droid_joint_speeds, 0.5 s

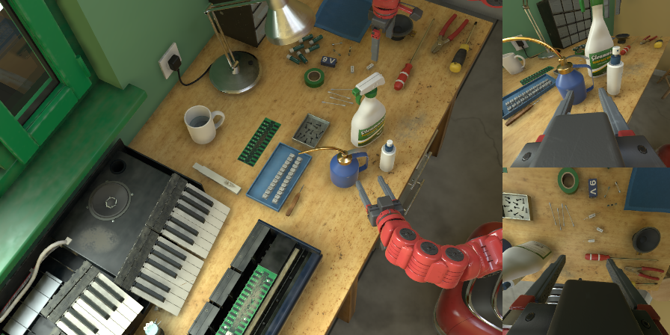R joints 44 33 -29 1 9 -34 14, 679 -180 181, 0 0 -100, 0 -100 0, 80. L joints 48 -1 -5 30 64 -35 -73, 537 174 82, 66 -66 -35, -72 -69 -7, 48. Torso joints 649. Camera 269 875 1527, 34 -36 -87, -85 -52 -12

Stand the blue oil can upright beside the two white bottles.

[0.00, 0.00, 0.00, 0.00, 0.00, 0.00, 0.00, 0.00, 0.05, 0.11, 0.31, -0.05, 0.60, 0.02, 0.30, 0.00, 0.000]
